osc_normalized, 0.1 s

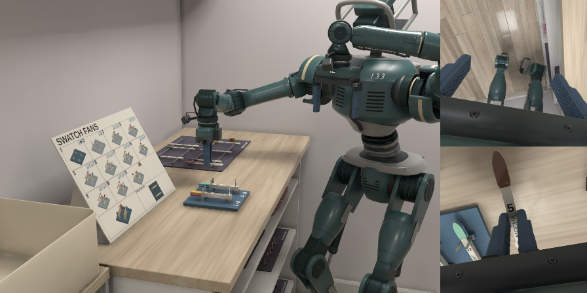R 502 -326 879, 0 0 -100, -89 -46 0, 11. L 459 122 1107, 0 0 -100, 0 -100 0, 110. Base. Camera 1706 893 1399, -69 -67 -26, -70 72 0

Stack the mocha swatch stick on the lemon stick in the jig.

[0.094, 0.124, 0.006, 0.000, 0.000, 0.000, 1.00, 0.000, 0.000, 0.000, 0.000, 0.000, 0.000, -1.00, 0.000, 0.000, 0.000]
